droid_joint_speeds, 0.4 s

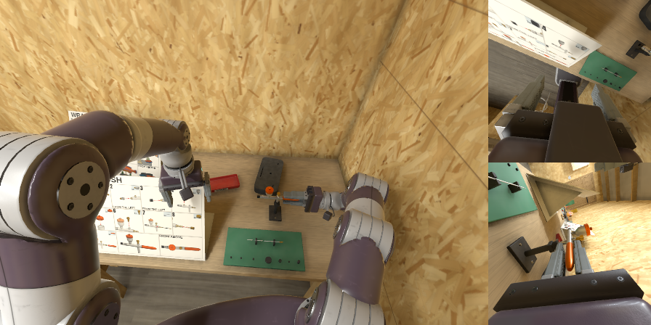R joints 38 82 9 63 -111 -100 120, 481 -257 108, 25 97 0, 12 -3 99, 20. L joints -19 15 5 107 0 53 19, 407 71 291, 0 0 -100, 0 -100 0, 94. Torso joints 795. Base. Camera 22 -16 812, 68 -12 -72, -17 -99 0

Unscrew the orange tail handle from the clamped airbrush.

[0.00, 0.06, -0.11, 0.07, -0.01, 0.01, 1.75, 0.78, 0.00, 0.00, 0.00, 0.00, 0.00, 0.00, 0.00, 0.00, 0.000, 0.000, 0.000, 0.000]
